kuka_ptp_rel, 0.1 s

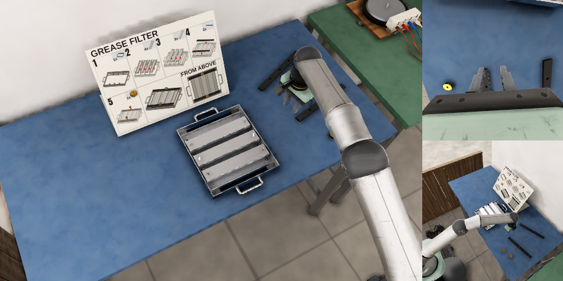R joints 1 60 -22 48 20 75 60, 729 -113 77, 0 0 -100, 98 22 0, 30. Torso joints 505. Base. Camera 192 487 1113, 44 -25 -86, -44 -90 3

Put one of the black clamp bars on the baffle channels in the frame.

PTP_REL {A1 0.04, A2 0.31, A3 0.01, A4 -0.49, A5 0.00, A6 0.22, A7 0.12}
SET_base({forward 0.7, left -27.0, turn_left -0.03})
